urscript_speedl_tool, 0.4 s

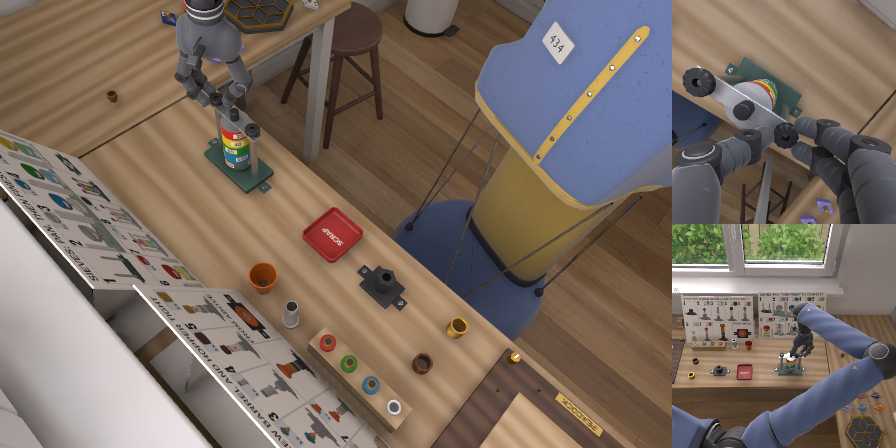R -153 709 700, 0 100 0, -97 0 24, 19, tips 0 -22 177, 15 20 178, -15 19 178. Base. Camera 1621, 9 85 51, 99 -11 0

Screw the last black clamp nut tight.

speedl(in_tool([0.002, -0.001, -0.001, 0.00, 0.00, -0.02]), a=5)
rq_move(251)
set_thumb([0.000, 0.015, -0.007])
set_index([0.000, -0.004, -0.003])
set_middle([0.000, -0.015, -0.005])
set_base([0.000, 0.000, 0.000])
